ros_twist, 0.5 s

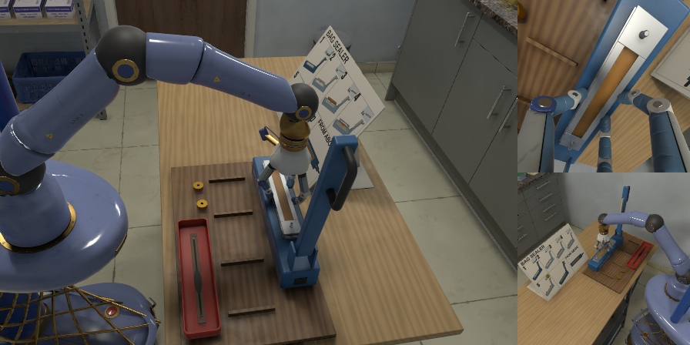R 574 203 93, 0 1 -100, 92 39 0, 46, tips 0 -35 147, 24 17 145, -24 17 145. Base. Camera 619 -518 818, -11 72 -68, 97 21 7

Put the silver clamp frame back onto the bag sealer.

twist: {linear: {x: 0.000, y: 0.000, z: 0.000}, angular: {x: 0.00, y: 0.00, z: 0.00}}
gripper: {position: 0.057}
thumb: {thumb_x: 0.000, thumb_y: -0.023, thumb_z: 0.002}
index: {index_x: 0.016, index_y: 0.009, index_z: 0.003}
middle: {middle_x: -0.016, middle_y: 0.011, middle_z: 0.003}
cmd_vel: {linear: {x: 0.000, y: 0.000}, angular: {z: 0.000}}
